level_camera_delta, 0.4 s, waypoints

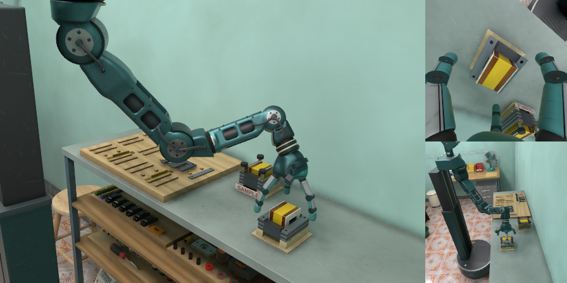R 231 562 991, 1 100 0, -74 0 67, 148, tips 0 -84 153, 74 42 152, -74 42 152. Base. Camera 665, 2 36 93, 100 -5 0

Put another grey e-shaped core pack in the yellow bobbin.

R500492500500500500500t500500500i500500500m500500500 B500500500
